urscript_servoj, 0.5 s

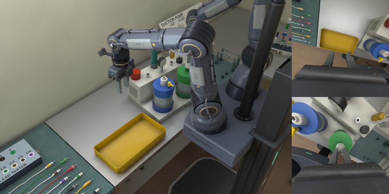R joints -56 23 -30 116 -8 53 -1, 343 -68 246, 0 0 -100, 57 -82 0, 17. L joints 47 0 30 103 -20 73 -2, 350 377 324, -1 0 -100, 17 -99 0, 39. Torso joints 580. Base. Camera -383 999 1121, 52 -54 -66, -72 -70 0
servoj([-0.9824, 0.3956, -0.5161, 2.0310, -0.1450, 0.9312, -0.0202]) # right
rq_move(215) # right
servoj([0.8195, -0.0041, 0.5217, 1.7966, -0.3486, 1.2660, -0.0331]) # left
rq_move(166) # left
set_torso([0.580])
set_base([0.000, 0.000, 0.0000])

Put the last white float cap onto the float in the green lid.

servoj([-0.9614, 0.4301, -0.5084, 2.0527, -0.1367, 0.8738, -0.0288]) # right
rq_move(224) # right
set_base([0.000, 0.000, 0.0002])
